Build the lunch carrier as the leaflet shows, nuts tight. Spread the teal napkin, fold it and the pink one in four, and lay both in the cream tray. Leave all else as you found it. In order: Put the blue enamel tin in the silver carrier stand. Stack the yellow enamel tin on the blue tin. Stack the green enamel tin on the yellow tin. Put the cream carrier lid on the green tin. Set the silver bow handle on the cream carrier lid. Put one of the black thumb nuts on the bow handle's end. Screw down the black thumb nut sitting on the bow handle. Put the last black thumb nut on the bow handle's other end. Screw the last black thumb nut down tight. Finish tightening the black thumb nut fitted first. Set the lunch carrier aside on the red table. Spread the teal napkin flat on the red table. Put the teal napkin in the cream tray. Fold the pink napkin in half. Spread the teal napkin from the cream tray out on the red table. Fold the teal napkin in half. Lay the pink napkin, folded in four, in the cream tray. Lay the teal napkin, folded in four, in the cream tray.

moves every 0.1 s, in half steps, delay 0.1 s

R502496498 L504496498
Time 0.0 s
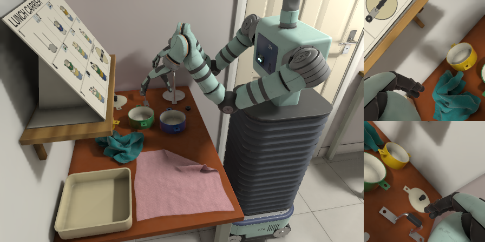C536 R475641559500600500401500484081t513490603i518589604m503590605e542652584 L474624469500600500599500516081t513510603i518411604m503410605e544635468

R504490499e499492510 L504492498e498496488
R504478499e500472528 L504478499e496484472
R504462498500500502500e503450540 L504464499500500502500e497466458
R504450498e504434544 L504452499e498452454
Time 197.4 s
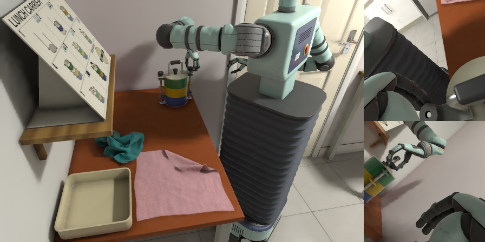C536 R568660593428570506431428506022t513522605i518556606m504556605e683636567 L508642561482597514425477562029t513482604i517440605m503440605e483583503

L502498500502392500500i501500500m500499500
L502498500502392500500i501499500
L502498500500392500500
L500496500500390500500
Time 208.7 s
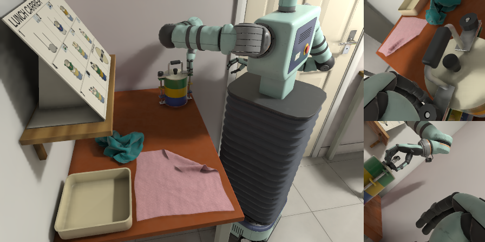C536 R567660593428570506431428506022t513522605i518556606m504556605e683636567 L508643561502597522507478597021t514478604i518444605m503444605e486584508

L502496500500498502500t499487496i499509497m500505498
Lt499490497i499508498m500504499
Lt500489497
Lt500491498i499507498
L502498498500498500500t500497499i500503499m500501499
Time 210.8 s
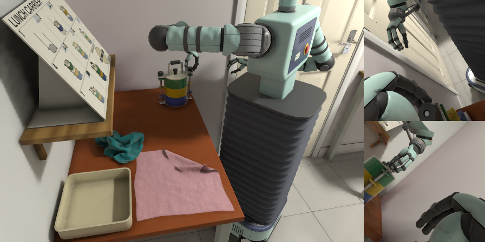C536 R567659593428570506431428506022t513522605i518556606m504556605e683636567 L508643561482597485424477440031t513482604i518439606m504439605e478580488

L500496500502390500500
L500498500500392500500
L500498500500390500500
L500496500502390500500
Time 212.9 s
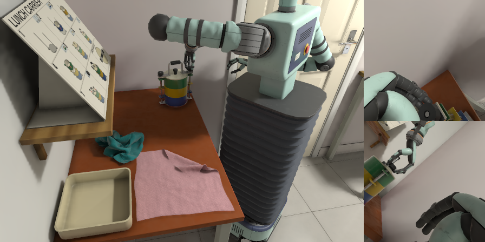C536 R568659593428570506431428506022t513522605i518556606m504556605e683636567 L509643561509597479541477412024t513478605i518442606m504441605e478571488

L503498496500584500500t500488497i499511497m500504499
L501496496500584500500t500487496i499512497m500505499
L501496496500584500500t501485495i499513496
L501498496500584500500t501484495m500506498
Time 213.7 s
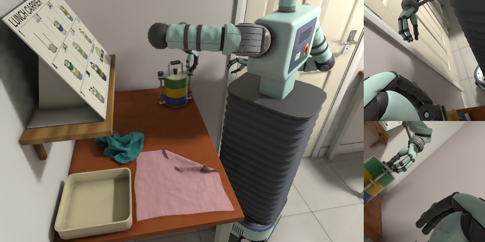C536 R567660593428570506431428506022t513522605i518556606m504556605e683636567 L509643561482597486423478440022t513477604i518443605m503443605e478578487

L501496496500584502500
L499496496500584502500
L500496498500584502500
L500496498500586502500
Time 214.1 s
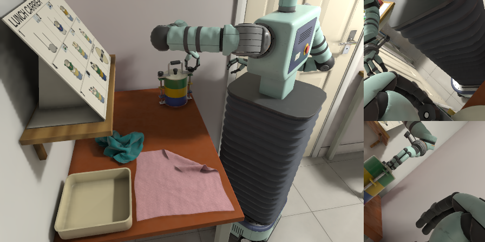C536 R567660593428570506431428506022t513522605i518556606m504556605e683636567 L508643561478598500402478497022t513477604i518444605m503443605e479581494

L500498498500586502500
L500498498500584502500
L500496498500584502500
L500496498501584504500
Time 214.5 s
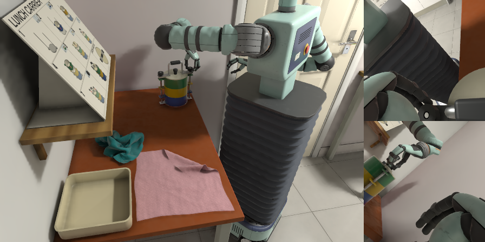C536 R567659593428570506431428506022t513522605i518556606m504556605e683636567 L508643561483598513420478556022t513478604i518444605m503443605e482583502

L500496498501584504500
L500496498500584502500
L500496500500582502500
L502496500500568502500t498484496
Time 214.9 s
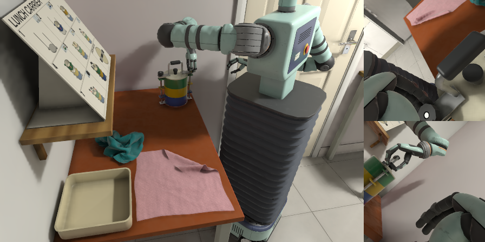C536 R567660593428570506431428506022t513522605i518556606m504556605e683636567 L508643561494598521469478593022t514478604i518444605m503443605e485583507

L502496498500548502500
L502498498500526502500
hold
hold
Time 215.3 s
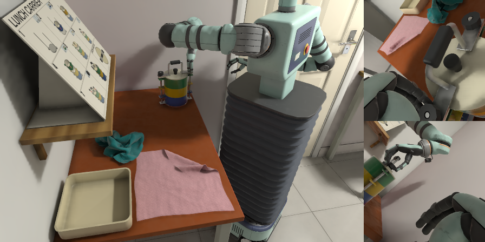C536 R567659593428570506431428506022t513522605i518556606m504556605e683636567 L508643561502598522505478597022t514478605i517443605m503444605e486583509

L500498500502500502500
Lt498489497i500508498m500502499
L500498498502498502500t499498500i500502500m500501500
L502498498500492502500t500501500i500499500m500499500
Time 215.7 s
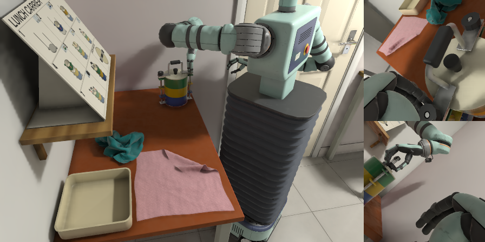C536 R567659593428570506431428506022t513522605i518556606m504556605e683636567 L508643561502598522505478597022t514478605i517443605m503444605e486583509

L502498498500484500500t500502500i500498500m500499500
L502498498502472500500t500502500i500497500m500498500
L504498498502452500500t500503500i500497500m500498500
L504496498500432500500t500503500i500497500m500497500
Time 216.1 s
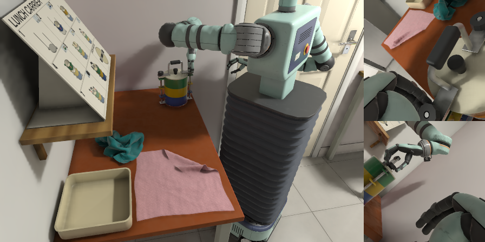C536 R567660593428570506431428506022t513522605i518556606m504556605e683636567 L508643561498597522493478597027t514480605i517441606m503442605e485583508

L502496498500412500500t500503500i500499500
L502498498500396500500m500499500
L504498498500392500500t499500500i501500500
L504496499502392500500
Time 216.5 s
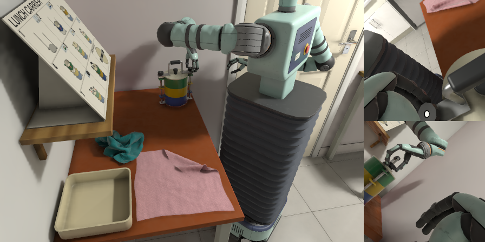C536 R568660593428570506431428506022t513522605i518556606m504556605e683636567 L508643561485597517436477573032t514483605i517439606m503439605e484582505

L502496500502392500500
L502498500500390500500
L502498500500390500500
L500498500502392500500
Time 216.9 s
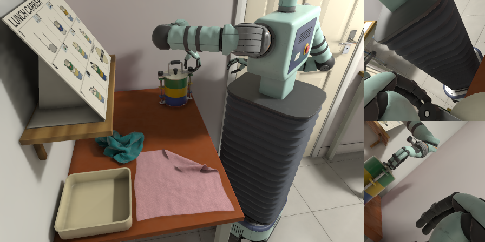C536 R567659593428570506431428506022t513522605i518556606m504556605e683636567 L508643561477597500403477502031t513483605i518439606m503439605e480581495

L500498500502392500500
L500496500502390500500
L500496502502390500500
L500498500502392500500
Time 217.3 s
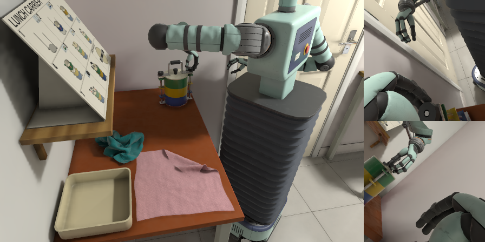C536 R567659593428570506431428506022t513522605i518556606m504556605e683636567 L508643561484597483434477429032t513483605i518438606m503438605e477577486

L500498500500390500500
L500496500500390500500
L498496500502390500500
L498498500502396500500
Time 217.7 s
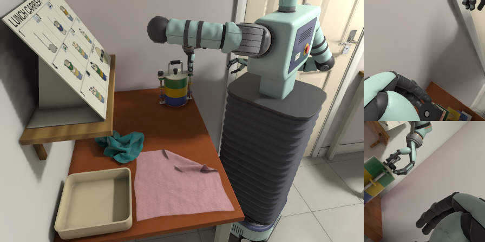C536 R567660593428570506431428506022t513522605i518556606m504556605e683636567 L509643561501597477507477403031t513483605i518439606m503439605e478571486

L498498500502416500500
L500496498500442500500
L500496498500472500500
L502496498500492500500
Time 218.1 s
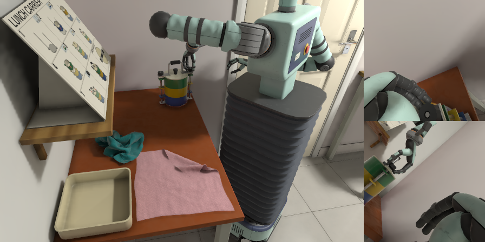C536 R567660593428570506431428506022t513522605i518556606m504556605e683636567 L509643562515597483563477426032t513483605i518439606m503439605e479568492

hold
hold
hold
L502498498500502500500t500497500i500502500m501500500
L503498496500506500500t500493500i500506500
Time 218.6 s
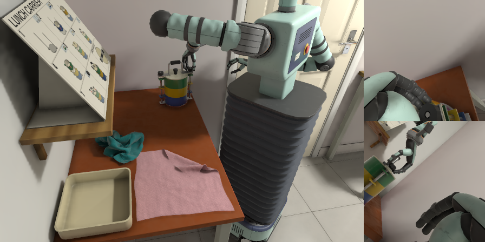C536 R567660593428570506431428506022t513522605i518556606m504556605e683636567 L509643562515597483566477428032t513483605i518439606m503438605e479568493

L503496496500512500500
L502496498500518500500t500493500i500506500
L502498498500530500500t500497499i500504499m499501500e496500486
L502498498500542500500t500491497i500508498m499503499
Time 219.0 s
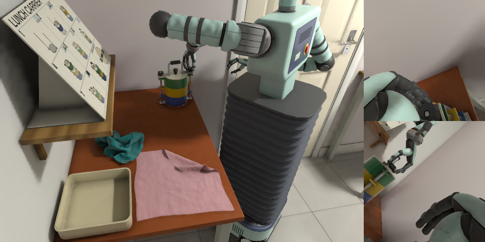C536 R567659593428570506431428506022t513522605i518556606m504556605e683636567 L509643561514597482559477423026t513478605i518441606m504438605e479569492

L502498498500560500500t501485495i499512496m500505498
L504498498500576500500t500491497i499508498m500503499
L504496498502584500500t500493498i500507498m500501500
L502496498502584500500t500492498i500508498
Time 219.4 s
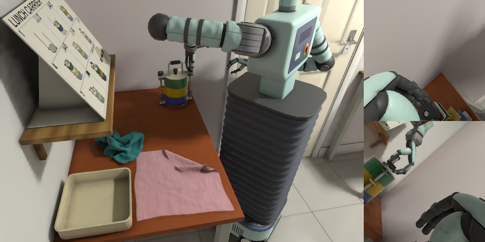C536 R567660593428570506431428506022t513522605i518556606m504556605e682635566 L509643561505597477520477405023t513477604i517442606m504441604e478570487

L503496496500584500500t500490497i500509498
L503496496500584500500t500489497m500501500
L502496498500586500500
L502496498500586500500t501489497i500510497
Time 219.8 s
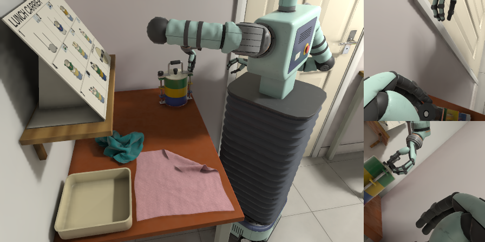C536 R567660593428570506431428506022t513522605i518556606m504556605e682635566 L509643561491597479460477411023t513477604i518442606m503441605e477572485

L503496496500584502500t501488497i499511497m500502499
L503498496500584502500t501489497i499510497
L503498496500586500500
L501496496500586500500t498487496i499512497
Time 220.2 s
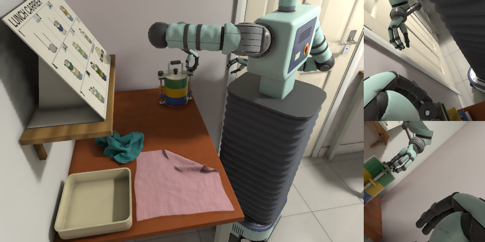C536 R567660593428570506431428506022t513522605i518556606m504556605e682635566 L509643561480597489415477453023t515477604i518442606m502441604e478577489

L499496496500584502500t498486496m501501500
L499496496500584502500t499485496i500513497m501502500
L500496498498584502500
L500498498498584502500
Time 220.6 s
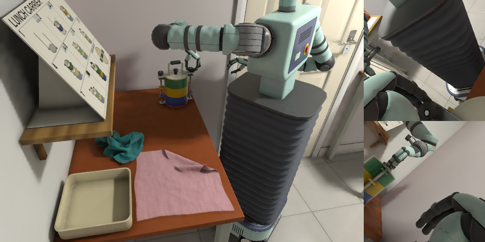C536 R567659593428570506431428506022t513522605i518556606m504556605e682635566 L509643561478597504403478513022t513476604i517441606m503442604e480581496

L498498496500584502500
L495498495500584502500t500485495
L493500493500584502500
L489500495500584502500
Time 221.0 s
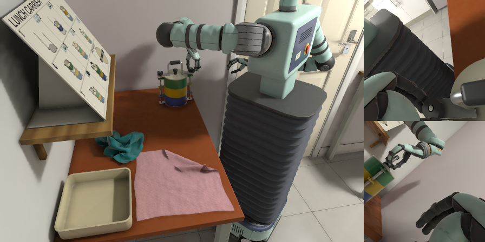C536 R568660593428569506431428506022t513522605i518556606m504556605e682635566 L509643561485598516430478568019t515473604i516439606m504444604e483582504

L488500498501584504500i501518496m500502500
L486504498501582504500
L486504498500568502500t501493498
L488502498502548502500t501494498m500502499
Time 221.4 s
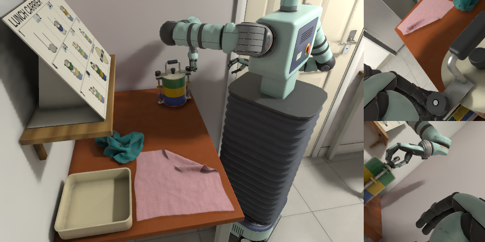C536 R568659593428569506431428506022t513522605i518556606m504556605e682635566 L510643561497598522484478596004t513465601i516452603m504445604e485582508

L490502497502524502500i501501500
L492502497500508502500t501495498
Lt501494498i501501500m500502500
hold
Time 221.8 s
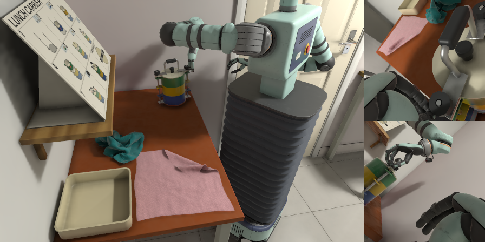C536 R568659593428569506431428506022t513522605i518556606m504556605e682635566 L509643561502597522506478597000t513463601i517457602m504447603e486583509

Lt502493498
L489502495500496502500t502494498
L491500495500494502500t501502501i500494502m500497501
L492500497502488502500t501513502i501485503m499492501
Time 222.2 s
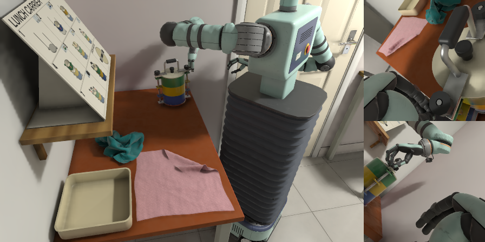C536 R568660593428569506431428506022t513522605i518556606m504556605e682635566 L509643561502598522507478597000t512464602i517458602m504448603e486583509

L492502497502480502500t501518503i501482504m499491502
L491502495500466502500i501480503
L491502495500448502500i501480503
L491502495500430500500i502482502
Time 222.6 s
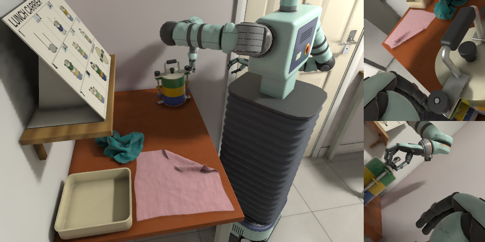C536 R568659593428569506431428506022t513522605i518556606m504556605e682635566 L510643561498598522493478597021t513478604i517449604m503440605e486582509

L492502497500414500500i502488501
L494500497500406502500i502496500
L500500498500404502500i502499500
L504498499502404502500i501505500
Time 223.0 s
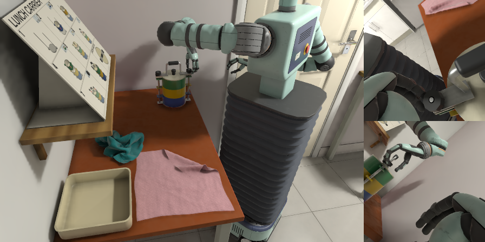C536 R567660593428570506431428506022t513522605i518556606m504556605e682635566 L508643561486598517439478576035t513482605i518430606m503439605e484581505

L506496499502404500500i500508500
L504496499500404500500
L502498500500406500500i499505500
L500498500502406500500
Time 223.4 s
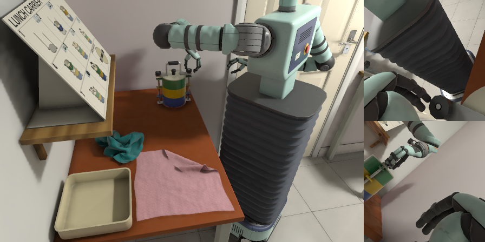C536 R568659593428570506431428506022t513522605i518556606m504556605e682635566 L509643561477597503404477515032t513482605i518437606m503439605e480581497

L500498500502406500500e487482459
L502498500502406500500
L502498500500406500500
L502496498500406498500t505499500
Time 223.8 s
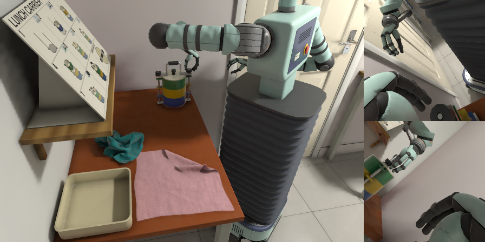C536 R567660593428570506431428506022t513522605i518556606m504556605e683636567 L508643561479597489413477456031t510483605i518439606m503439605e478577489

L503498496502404500500
L502498498502404502500t506499500
L500496500500406500500
L500496498504406499500t506500500
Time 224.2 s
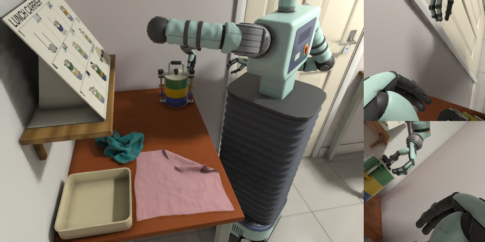C536 R567659593428570506431428506022t513522605i518556606m504556605e683636567 L509643561493597478473477406031t510482604i518439606m503439605e477571486

L502498498510404503500
L504498498517404506500t509501500
L506498497518404512500t510502501
L506498497518412514500t509504501
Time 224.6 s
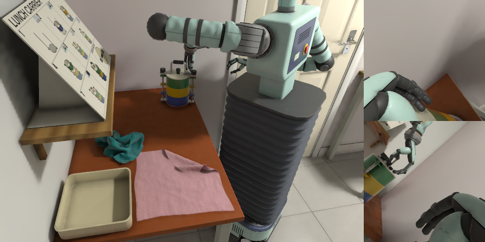C536 R567660593429570506431428506022t513522605i518556606m504556605e683636567 L508643561507599485542484410027t509479603i518439606m503439605e478569487

L504496498516430516500t505506501
L502496498512452515500t498502500
L498496500505478509500t495500500
L498498498
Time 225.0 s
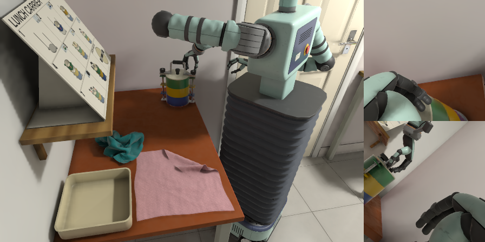C536 R568660593428569506431428506022t513522605i518556606m504556605e683636567 L509643562502600500582498443031t518483604i518439606m503439605e481570498

hold
L501496496500500502500
L502496498t499500500
hold
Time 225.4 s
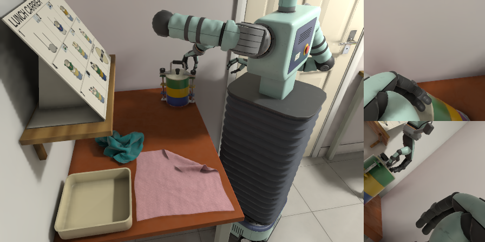C536 R567659593428570506431428506022t513522605i518556606m504556605e683636567 L509643562500600500584500445031t513482604i518439606m503439605e481570499

hold
L502486498
L502474498
L501460496
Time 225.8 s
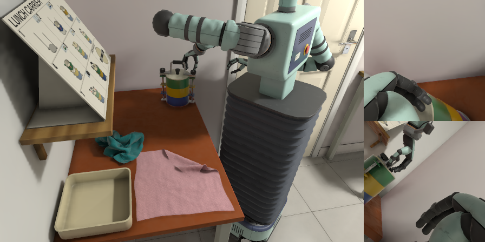C536 R567660593428570506431428506022t513522605i518556606m504556605e683636567 L509643562500600500584500445031t513482604i518439606m503439605e481569499

L501450496
L502442498
L500438500
L500450498
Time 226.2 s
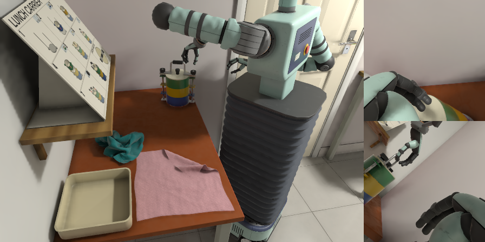C536 R567659593428570506431428506022t513522605i518556606m504556605e683636567 L509634562500600500584501445031t513482604i518439606m503439605e481562497

L502466498
L502482498
hold
L500496498
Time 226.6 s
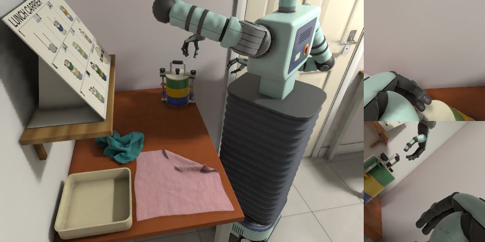C536 R567660593428570506431428506022t513522605i518556606m504556605e683636567 L509625562500600500584500445031t513482604i518439606m503439605e482556495

hold
L500494500t500501500i500499500m500498500
L493480505500504500500
L485460510500512500500
L474434517500518500500
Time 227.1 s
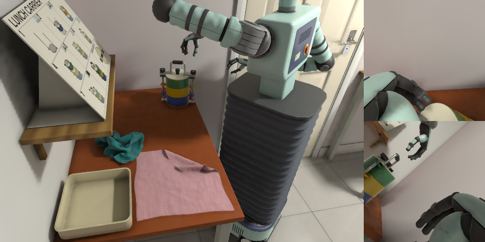C536 R567660593428570506431428506022t513522605i518556606m504556605e683636567 L507622563500600500582500443032t513483604i518438606m503438605e482555495

L465414525500522500500
L461406529500526500500
L465408523500528500500
L481430494500528500500
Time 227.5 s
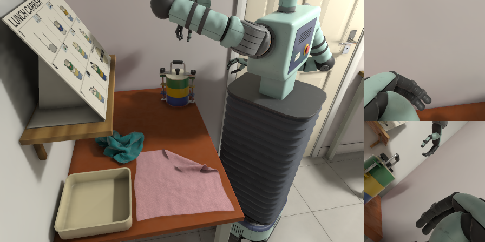C536 R567660593428570506431428506022t513522605i518556606m504556605e683636567 L500604569500600500571500430033t513483604i518438606m503437605e482550487

L503464463500530500500
L522522455500530500500
L533572457500528500500
L536592463500528500500
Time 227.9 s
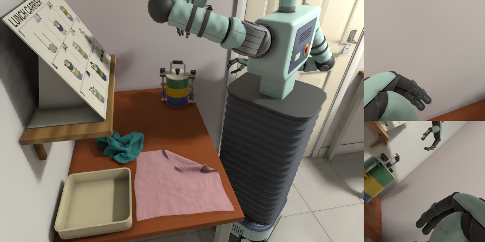C536 R568659593428570506431428506022t513522605i518556606m504556605e683636567 L501603562500600500554500416033t513483604i518438606m503437605e480551477

L536594467500526500500
L536592467500524500500
L534584469500524498500
L527562476500518498500
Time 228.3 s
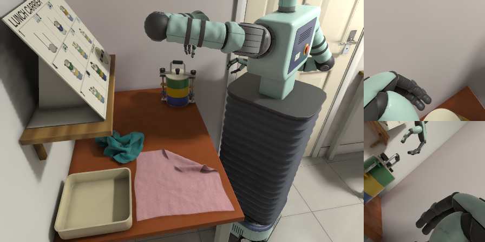C536 R567660593428570506431428506022t513522605i518556606m504556605e683636567 L509624555499600500536500407033t513483604i518438606m503437605e477565472

L518540484500512500500
L511518491
hold
hold
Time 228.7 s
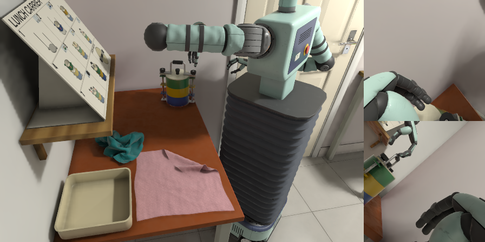C536 R567659593428570506431428506022t513522605i518556606m504556605e683636567 L512631552500600500529500404033t513483604i518438606m503437605e476572470

hold
L500514498
L500532498
L500538500
L502534500
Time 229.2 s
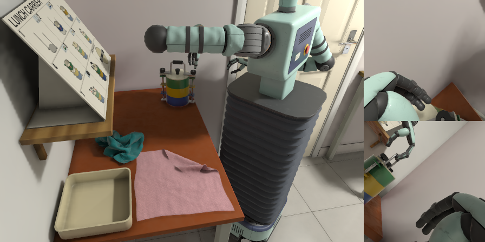C536 R567660593428570506431428506022t513522605i518556606m504556605e683636567 L512635552500600499529499404033t513483604i518438606m503437605e476575471

L502528498
L502522498
L502510498
hold
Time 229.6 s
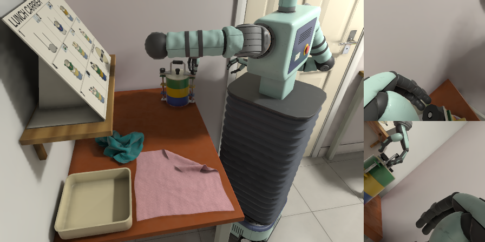C536 R567660593428570506431428506022t513522605i518556606m504556605e683636567 L512642552500600499529499404033t513483604i518438606m503437605e476581471

hold
L502498500
Le501522492
Le504544483
Le506552481
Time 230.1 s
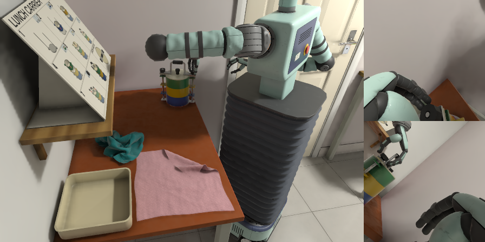C536 R567660593428570506431428506022t513522605i518556606m504556605e683636567 L512643553500600500529500404033t513483604i518438606m503437605e477583471

Le508548485
hold
hold
hold
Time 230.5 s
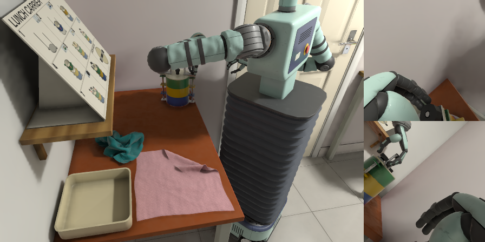C536 R567659593428570506431428506022t513522605i518556606m504556605e682635566 L512643552500600499529499404033t513483604i518438606m503437605e478592468

L500496500
hold
Lt500496500i500505500m500504500
L502498498502504500500t500495500i500506500m500505500
L502496498502508500500i500506500m500505500
